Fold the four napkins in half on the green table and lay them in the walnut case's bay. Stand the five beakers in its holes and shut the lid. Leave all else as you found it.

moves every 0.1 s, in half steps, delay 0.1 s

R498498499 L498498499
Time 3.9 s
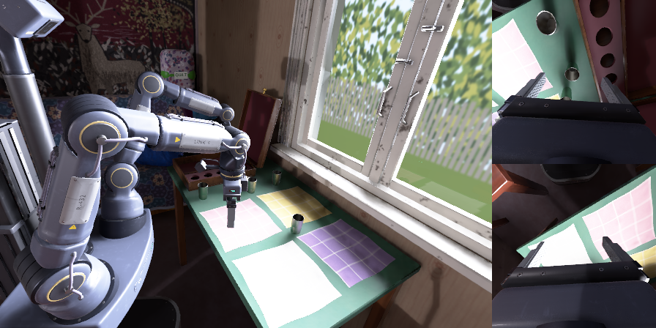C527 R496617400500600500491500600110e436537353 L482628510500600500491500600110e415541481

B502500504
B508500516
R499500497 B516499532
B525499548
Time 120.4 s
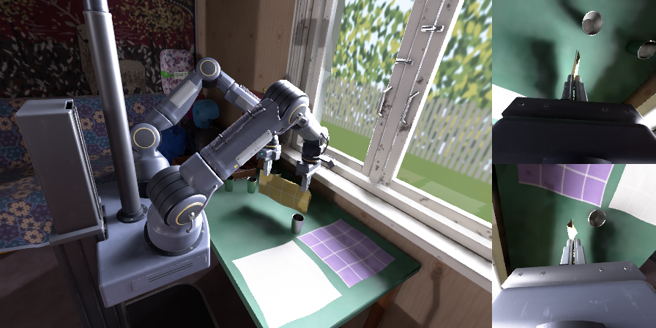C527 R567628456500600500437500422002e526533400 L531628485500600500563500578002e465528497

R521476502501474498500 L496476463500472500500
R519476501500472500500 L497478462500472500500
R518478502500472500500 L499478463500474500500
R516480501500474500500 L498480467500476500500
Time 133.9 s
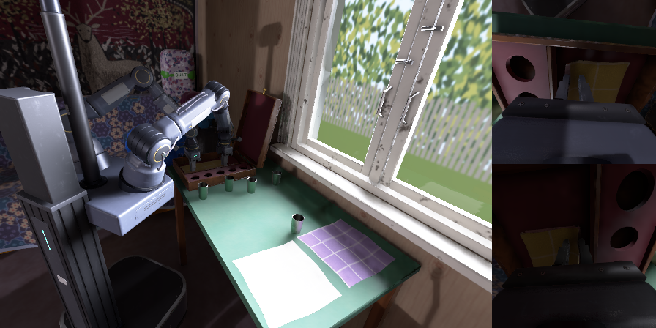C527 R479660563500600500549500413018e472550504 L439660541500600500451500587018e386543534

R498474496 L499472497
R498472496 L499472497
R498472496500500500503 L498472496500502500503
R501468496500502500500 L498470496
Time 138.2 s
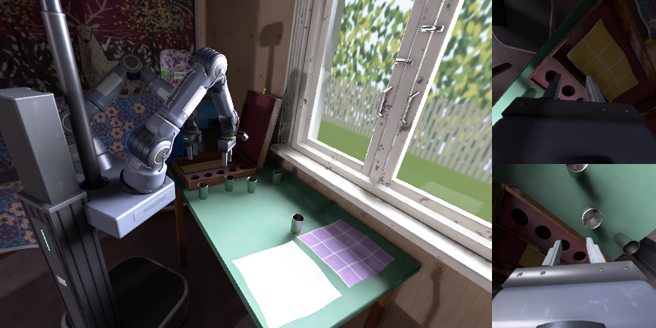C527 R487637520500600500469500405048e473519470 L443637535500600500532500595048e380532535

B489462429
L499498497 B489461427
R497498501 B489462427
B490465433
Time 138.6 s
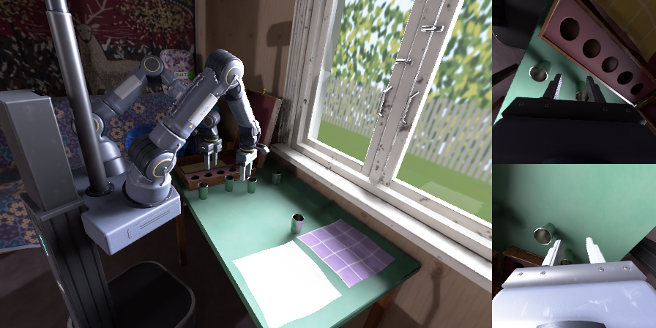C527 R511637486500600500451500413048e486519440 L470637509500600500550500587048e408532522

B492470443
B494477457
B496486473
B499493486
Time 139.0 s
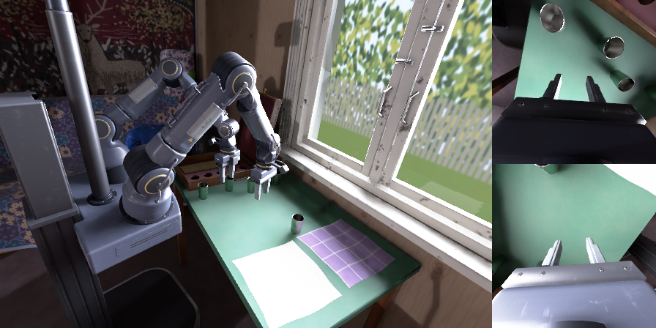C527 R525637453500600500437500422048e493519412 L489637482500600501563500577048e430532506

B501492488
B503483476
B504471459
L502498489500500500500 B505461444
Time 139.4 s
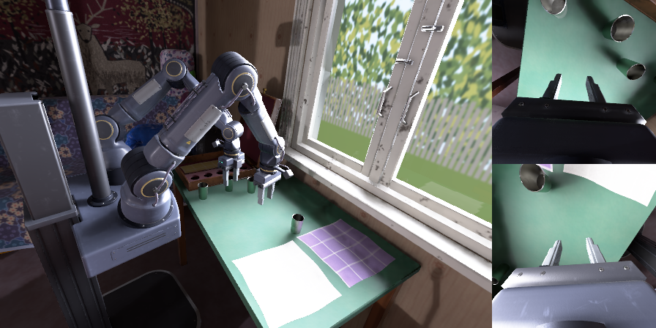C527 R528636444500600500433500425048e495519404 L494637476500600500567500574048e437532501

B506454434
B506452430
B506450428
B505454433
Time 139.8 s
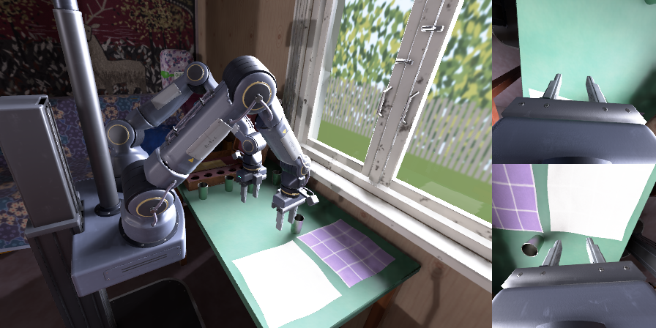C527 R545637401500600500419500441048e504519365 L518637439500600500581500559048e469532473

B505459441
B504469454
B503479469
B502491486
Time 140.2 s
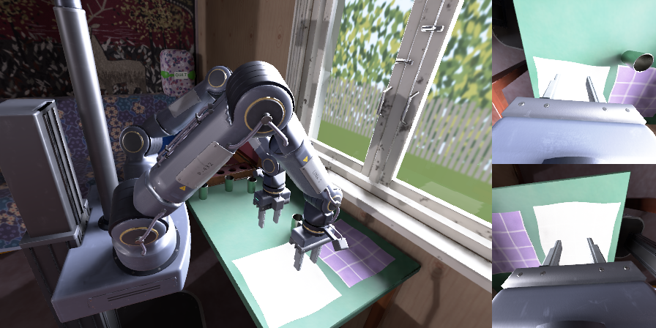C527 R551637369500600500412500453048e505519344 L529637411500600500588500547048e483532456

hold
hold
hold
hold
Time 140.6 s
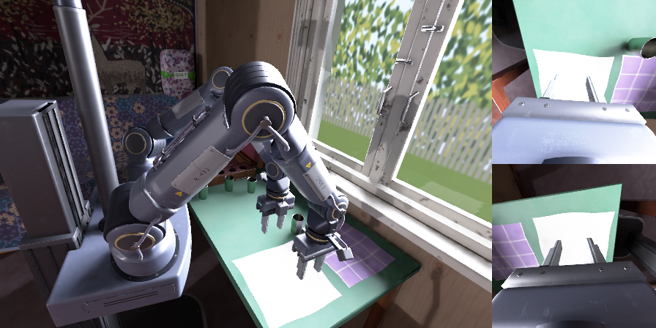C527 R551636365500600500411500455048e505519340 L530637407500600500589500545048e486532452

hold
hold
hold
R497502501 L497504501
R498508499 L498510499
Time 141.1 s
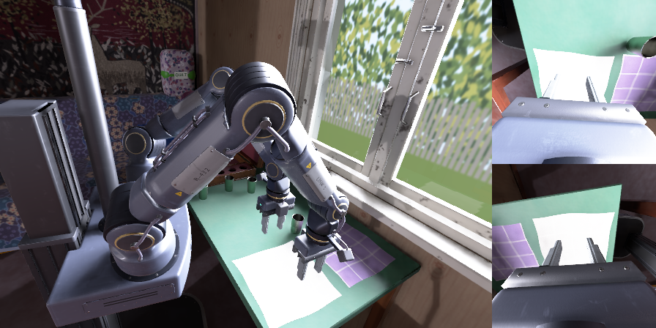C527 R551637365500600500411500455048e505519340 L530637406500600500589500545048e486532452

R498518499 L500518500
R500526500 L500524500
R501534498 L500532500
R499538497 L501538498
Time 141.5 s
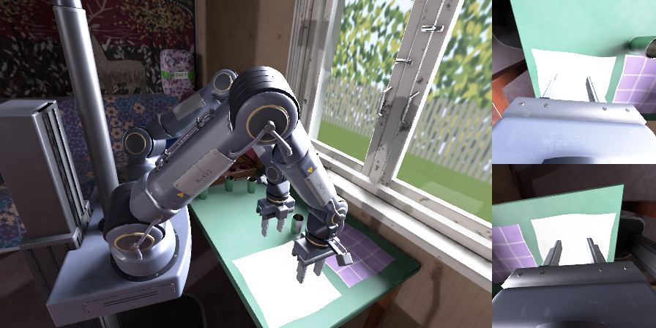C527 R552640365500600500411500455048e508521341 L531640406500600500590500545048e488534451

R499542497 L501544498
R499544497 L502544497
R502546497 L501546498
R499544497500502500500 L501546498
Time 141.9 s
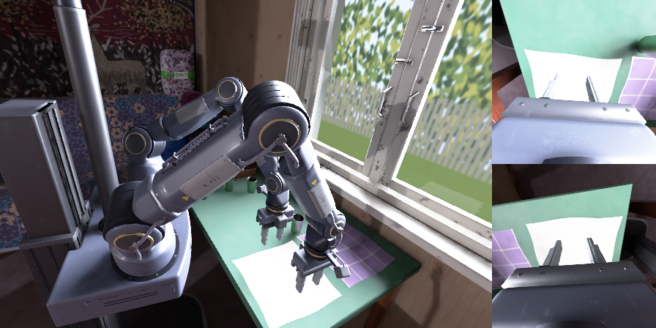C527 R552651364500600500411500455048e514528343 L532651405500600500589500545048e492541448

R499542497 L500542500
R501538498 L501538498
R500532500 L498532499
R497526501 L498526499
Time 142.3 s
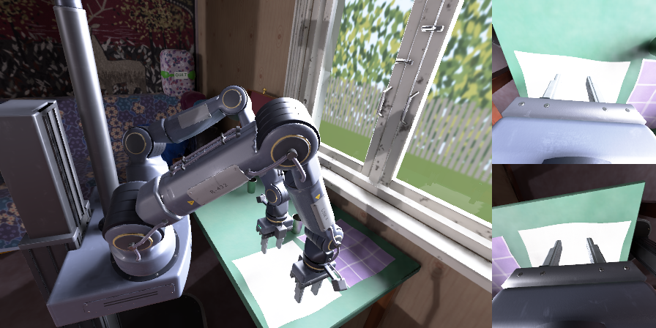C527 R553659363499600500410499456048e518532344 L532658405500600500589500545048e494545447

R497520501 L497520501
R499516502 L497516501
R499514502 L499516502
R497512501 L499514502
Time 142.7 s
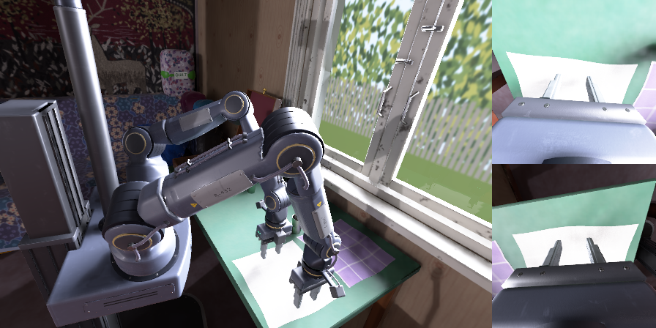C527 R553664363500600500410500456048e520536345 L532664405500600500589500545048e496548445

R498510499 L499512502
R497508501 L497508501
R499506502 L497506501
R499504502 L497504501
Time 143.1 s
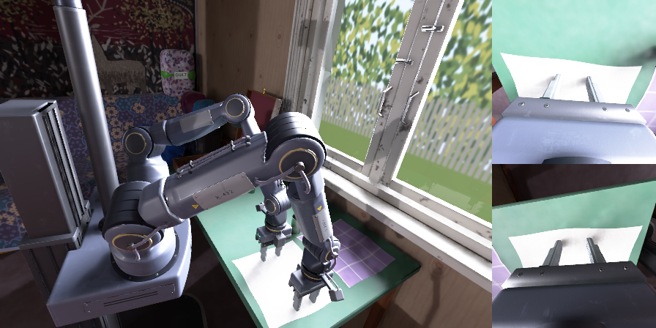C527 R553666363500600500410500456048e521538345 L532666405500600500589500545048e497550445

hold
hold
R499504502500500500494 L497504501500502500494
hold
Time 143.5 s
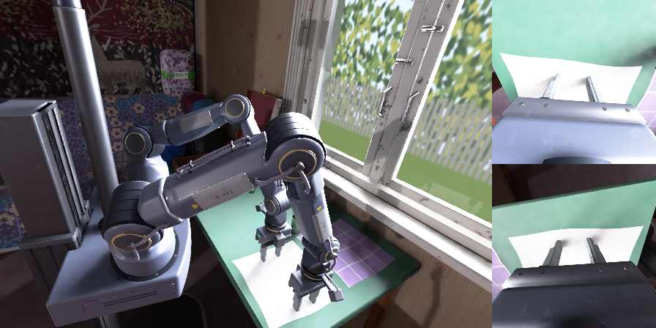C527 R553666363500600500410500456048e522538345 L532666405500600500590500544048e497550445

L497504501500500500500
hold
hold
hold
R497504501500500500495 L497504501500500500495
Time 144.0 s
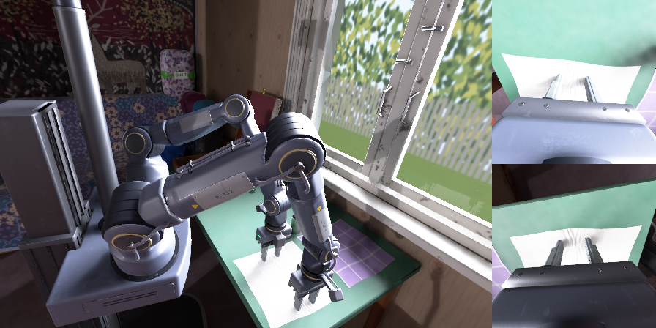C527 R553666363500600500410500456042e522538345 L532666405500600500590500544042e497550445

hold
hold
hold
R496504499500500500495 L497504501500500500494
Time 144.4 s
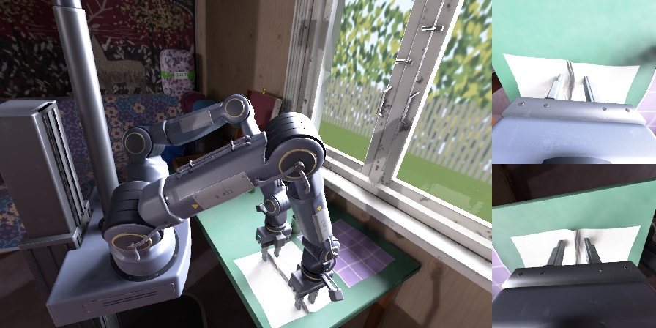C527 R553666363500600500410500456038e522538346 L532666405500600500590500544038e497550445

hold
hold
hold
R497504501500500500494 L499504502500500500495
hold
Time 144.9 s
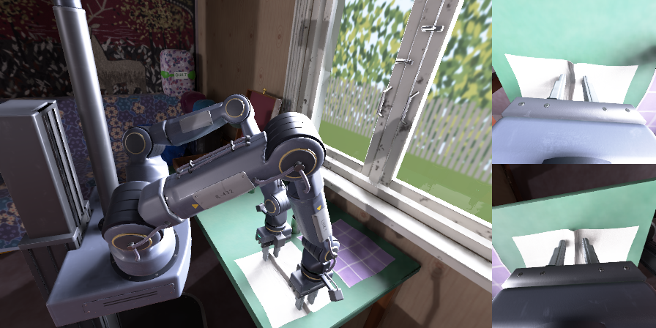C527 R553666363500600500410500456028e522538346 L532666405500600500590500544028e497550444

hold
hold
R497504501500500500495 L496504502500500500495
hold
hold
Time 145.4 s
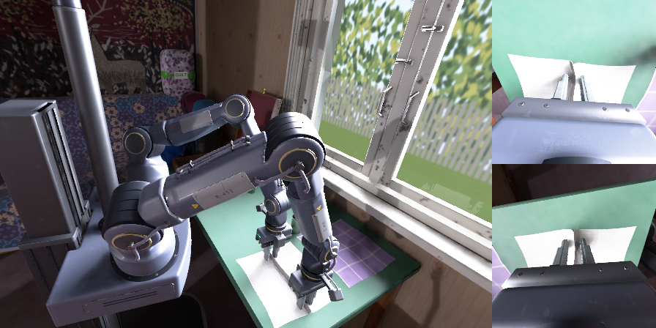C527 R553666363500600500410500456023e522538346 L532666405500600500590500544023e497550445

hold
R497504501500500500495 L496504502500500500494
hold
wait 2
R497504501500500500494 L496504502500500500495
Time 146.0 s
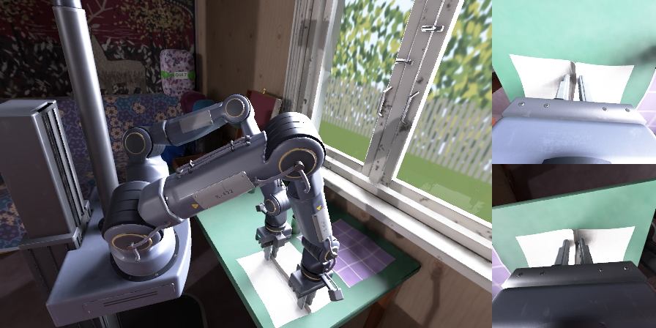C527 R553666363500600500410500456018e522538346 L532666405500600500590500544017e497550445

hold
hold
hold
R497504501500500500494 L497504501500500500494
R497504501500500500494 L497504501500500500494
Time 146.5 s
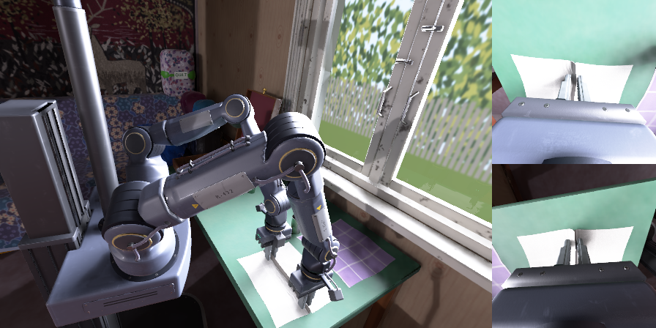C527 R553666363500600500410500456013e522538346 L532666405500600500590500544013e497550445

R497502501500500500495 L497504501500500500495
hold
hold
hold
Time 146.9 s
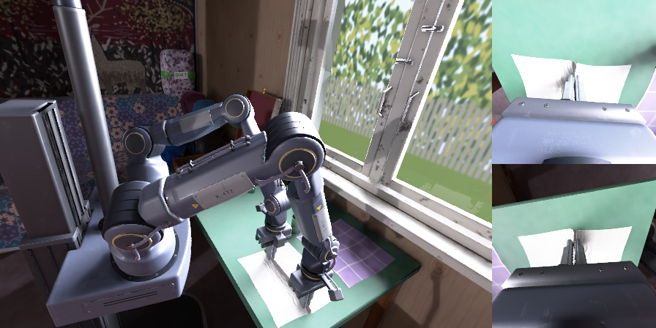C527 R553666363500600500410500456002e522538346 L532666405500600500590500544002e497550444

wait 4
R497500501 L496500502
R494496501 L494496501
R494488501 L494490501
R496480499500498500500 L496482499
R496476499 L494476498
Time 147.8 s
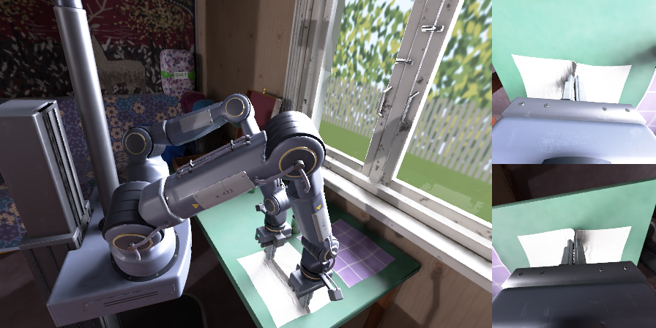C527 R553666363500600500410500456002e521537346 L532666405500600500590500544002e496549445

R494474501 L493472500
R494470501 L493470500500498500500
R494468501500498500500 L491470499
R493470500 L492470497500498500500
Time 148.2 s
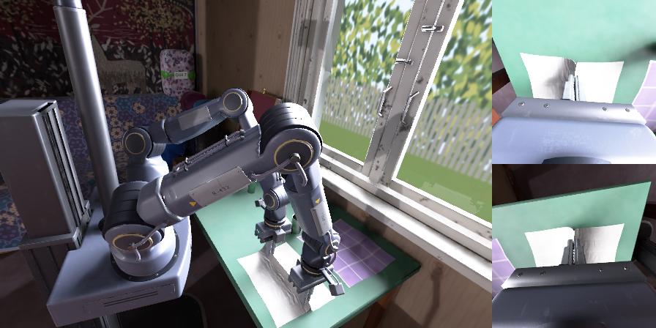C527 R552661363500600500411500455002e518533344 L531661405500600500589500545002e495545445

R493472500 L491472499
R493472500500498500500 L491472499500498500500
R496470499 L491470499
R494468498500498500500 L491468499500498500500
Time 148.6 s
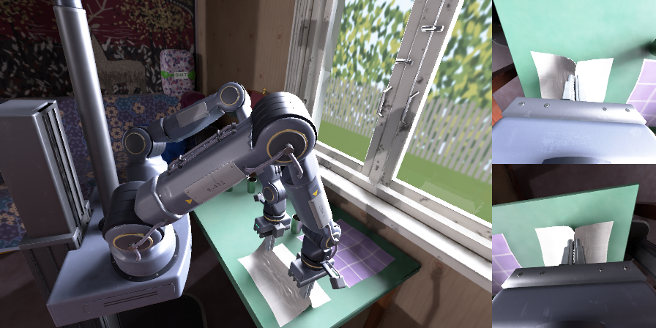C527 R551654363500600500411500454002e514528342 L529654404500600500589500546002e492540446

R494466498500498500500 L489466498500496500500
R491464499500496500500 L488466497
R493464500 L488466497500498500500
R493466500500496500500 L488466497500498500500
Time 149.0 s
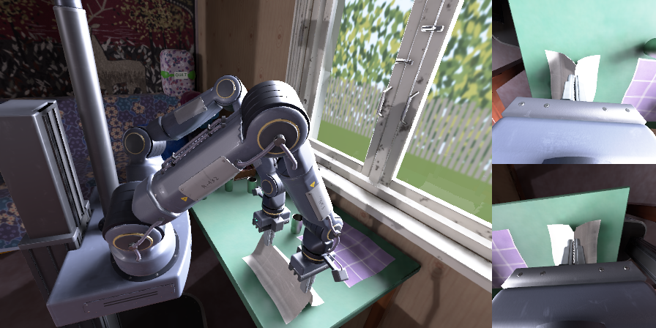C527 R550648362500600500412500452002e511525340 L528648403500600500588500548002e489536447

R493470500 L488468497500496500500
R494472498 L489472498
R494476498500498500500 L489476498500498500500
R496482499 L491482499500498500500
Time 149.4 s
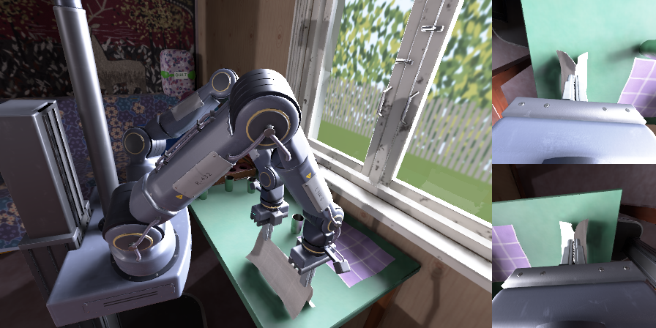C527 R549642362500600500413500451002e507521338 L526642402500600500587500549002e487532447

R494488501499498502500 L496488499
L497494501
R499496502
hold
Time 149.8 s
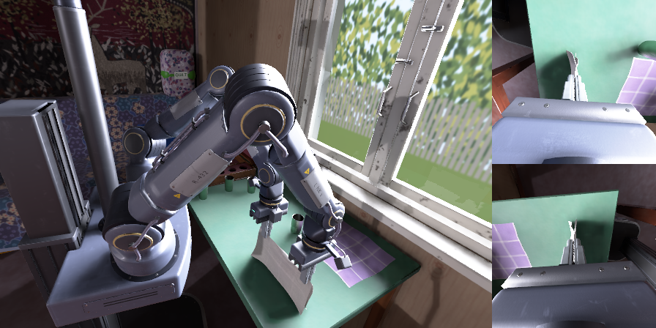C527 R549639362499600500414499450002e505520338 L525639402500600500587500550002e485530447

R497498501
hold
hold
hold
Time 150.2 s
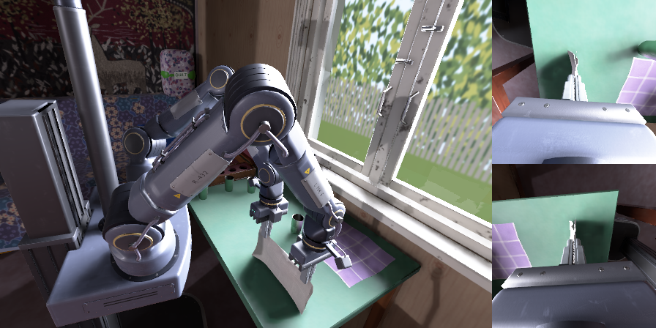C527 R549639362499600500414499450002e505520338 L525639402500600500587500550002e485530447

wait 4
R501500503 L501500503
R502500504 L502500504
R505502506 L505502506
R510502507 L509504508
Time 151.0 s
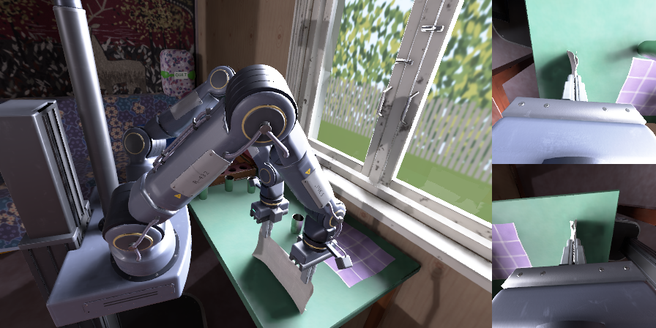C527 R549639362499600500414499450002e506520338 L526639402500600500587500550002e486531448

R513504509 L513506509
R515506510 L515506510
R515508510 L515506510
R517506511 L515506513
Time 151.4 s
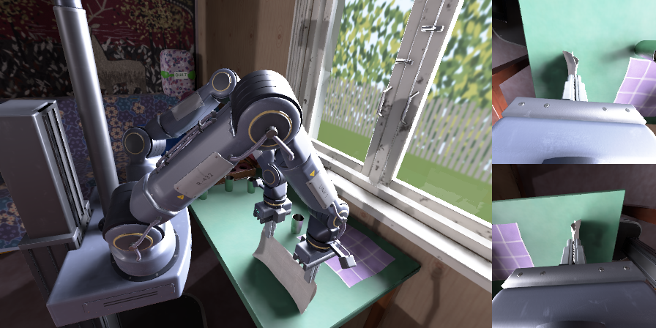C527 R552641364499600500414499450002e508522339 L529641404500600500587500550002e487532448

R514508512 L515510513
R517510511 L517512511
R517514511 L518514510
R518518512 L518516512
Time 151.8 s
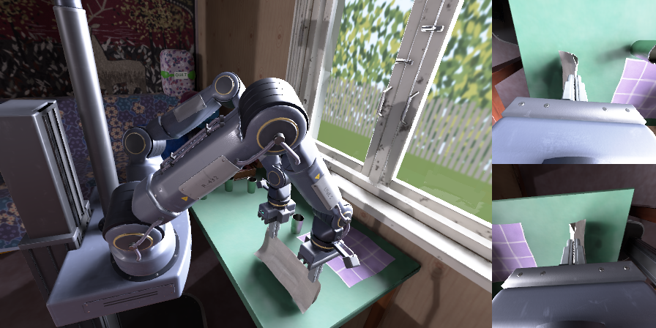C527 R556643366499600500414499450002e511524341 L533643406500600500587500550002e489535449

R518520512 L520520514e517526511
R520520514499500497500 L520520514
R520520514 L520522514
R520520514 L518522512
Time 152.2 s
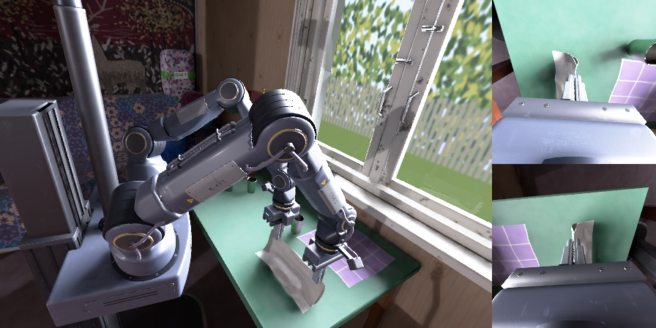C527 R560648369500600500414500450002e515529343 L537647409500600500587500550002e491540451

R519520511 L518520512
R518520512 L518518512
R517518511 L518518512
R517516511 L515520513
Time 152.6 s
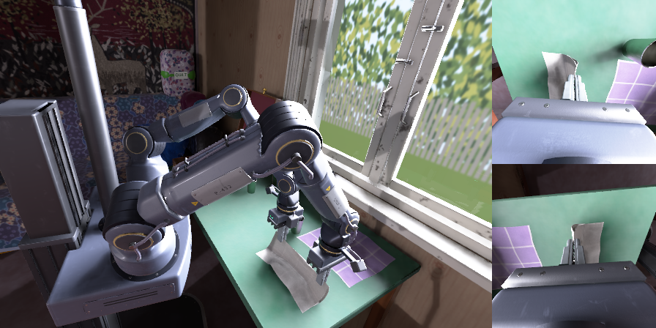C527 R565652371500600500414500450002e519533346 L541652411500600500587500550002e494544451

R517518511 L517518511
R518518512 L517518511
R518518512 L518518512
R518518512 L518518512
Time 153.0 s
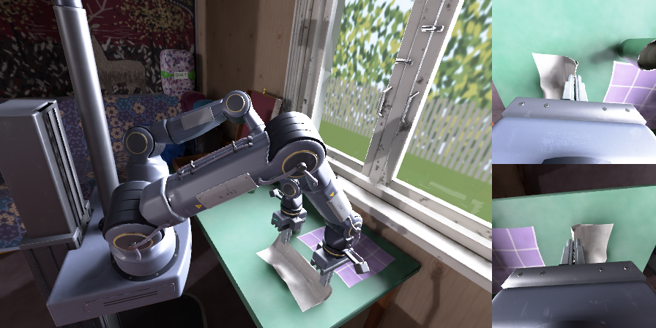C527 R569657374500600500414500450002e523539348 L546657414500600500587500550002e496550452

R518518512 L517518511
R518518512 L517518511
R517518511 L517518511
R515516510 L517516511
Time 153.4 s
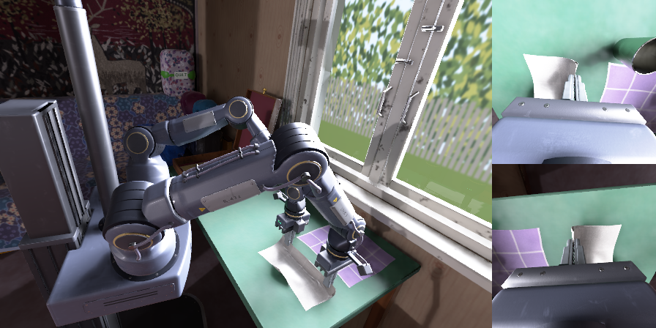C527 R573661376500600500413500450002e526545351 L550661416500600500587500550002e498554452

R513514509 L513514509
R512512508 L512514508
R510510507 L510512507
R507508507 L507510507
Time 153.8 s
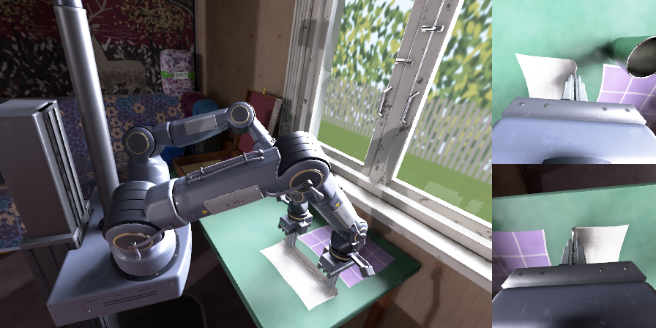C527 R576663377500600500413500450002e527548352 L552664418500600500587500550002e499557452

R505506506 L505504506
R502502504 L502502504
hold
hold
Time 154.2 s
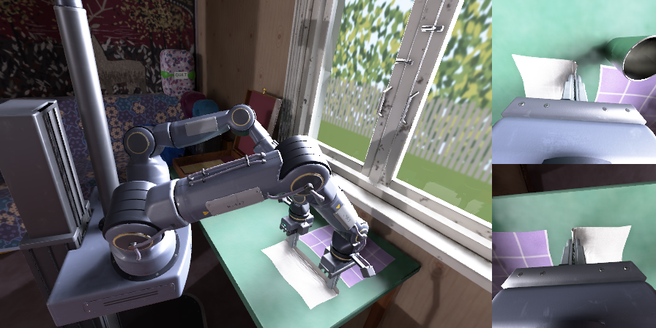C527 R577665378500600500414500450002e528550353 L554665419500600500587500550002e500559452

hold
R500498500500500500511 L500498500500500500511
R500498500499500502528 L500498500499500502528
hold
R499496502499500502530 L498498503499500502533
R499494502498500503500 L499494502498500503500
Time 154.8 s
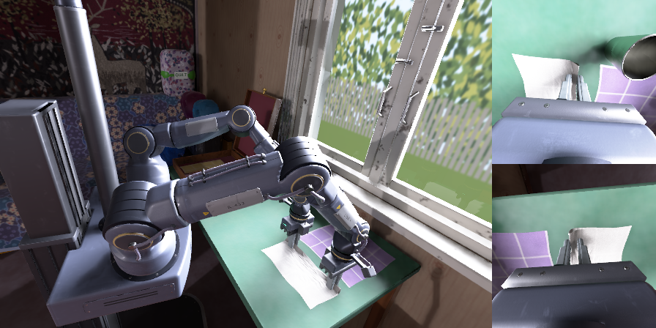C527 R577665378499600499414499450028e528551353 L554665419499600500587501550025e500560452

R499492502498500506506 L499492502497500505509
R499490502498500506500 L499490502497500505500
R497488501497500505500 L499490502497500505500
R498490503 L499490502
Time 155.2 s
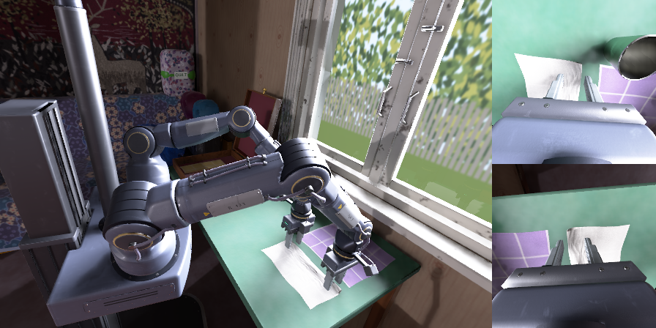C527 R578664378496600498414495450041e528552353 L554664419496600498587505550041e500561453

R499492502499500502500 L499492502499498502500
R498496499499500502500 L497494501499500502500
hold
R497498501
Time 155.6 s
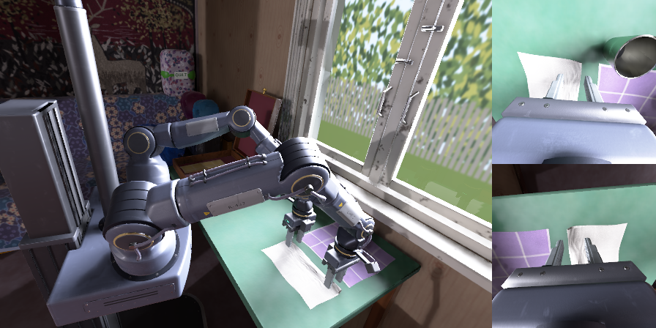C527 R578662378494600497414493450041e528552354 L554662419494600496586507550041e500561454

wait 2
R497500501 L497502501
R496504499499500502500 L497504501499500502500
R496508499498500503500 L497508501
R496510499498500503500 L497508501498500503500
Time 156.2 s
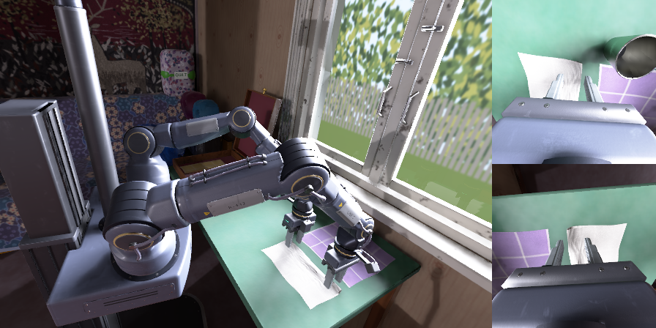C527 R577663378494600496414492450041e529552354 L554663419493600496586508550041e500562454

R494510498498500503500 L496510499497500505500
R494510498498500503500 L496510499
R494508498498500503500 L496508499498500503500
R496506499498500503496 L496506499499500502496
